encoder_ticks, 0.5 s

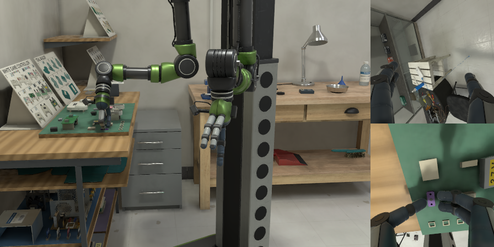R joints 24 -12 105 40 -89 95, 390 -283 22, 0 0 -100, -49 -87 0, 18, tips 0 -18 129, 12 17 130, -12 17 130. L joints 43 -13 123 -1 -114 -1, 346 470 130, 43 40 -81, -60 -54 -59, 126, tips 0 75 145, 12 -74 147, -12 -74 147. Torso joints 751. Base. Camera 905 1298 474, -48 -84 -26, -87 50 -1
2326,1910,3240,2502,1036,3134,18,0,-18,129,12,17,130,-12,17,130,2538,1905,3448,2041,748,2035,126,0,75,145,12,-74,147,-12,-74,147,751,0,0,2048

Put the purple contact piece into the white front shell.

2324,1909,3234,2502,1043,3131,8,0,-13,129,12,12,130,-12,12,130,2539,1905,3448,2041,748,2035,126,0,75,145,12,-74,147,-12,-74,147,751,0,0,2048
